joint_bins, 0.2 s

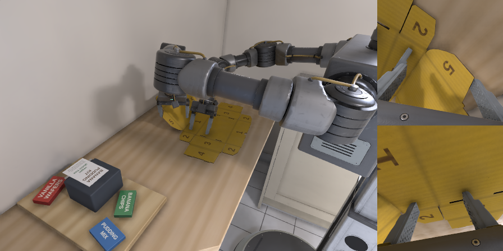R joints 81 3 -96 67 -57 15 51, 552 72 923, -13 49 -86, -97 -25 0, 70. L joints 95 20 -102 75 -67 8 93, 639 141 998, 13 -21 -97, 80 60 -3, 101. Torso joints 793. Base. Camera 49 785 1517, 52 -66 -55, -77 -63 3

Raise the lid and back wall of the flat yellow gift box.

128 128 128 128 128 128 128 162 134 131 128 145 122 129 128 198 128 128 128 128
